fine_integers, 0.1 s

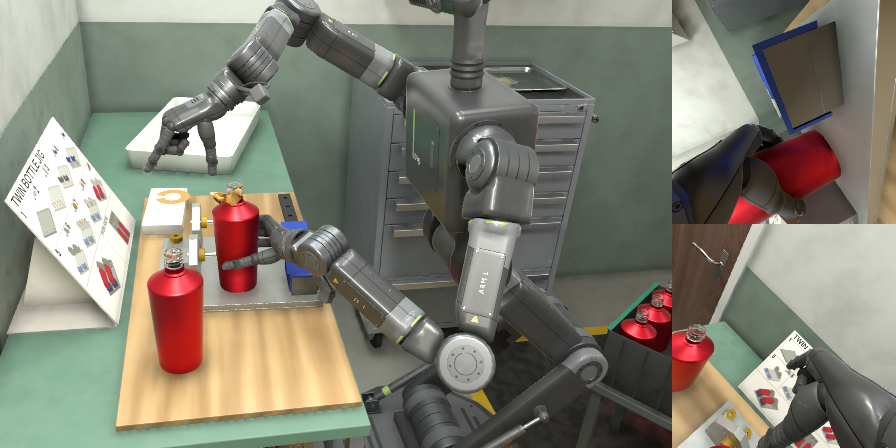R 567 64 287, 20 5 -98, 95 23 21, 71, tips 15 -12 123, 15 104 124, 7 44 75, -10 40 66, -21 39 59. L 474 49 96, 91 -26 -33, 28 96 2, 70, tips 14 -1 125, 21 -86 126, 5 -86 126, -12 -86 122, -27 -103 103. Base. Camera 554 1194 762, -21 -86 -46, -98 21 5
56742,6362,28661,18533,23605,2441,7090,1483,-1227,12272,1479,10365,12434,665,4360,7465,-993,4048,6570,-2101,3929,5917,47442,4911,9607,2878,18936,-1748,6951,1440,-112,12540,2138,-8570,12563,462,-8557,12553,-1208,-8574,12178,-2729,-10337,10276,0,0,0

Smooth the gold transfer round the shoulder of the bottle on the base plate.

55778,8721,28031,18530,23590,2446,7102,1489,-1239,12268,1482,10538,12367,664,4357,7418,-997,4051,6522,-2149,3935,5847,47521,4953,9483,2915,18996,-1710,5455,1129,-5311,11740,2008,-5522,12050,508,-6860,12239,-1191,-7558,12086,-2826,-10318,10287,2,-3,0
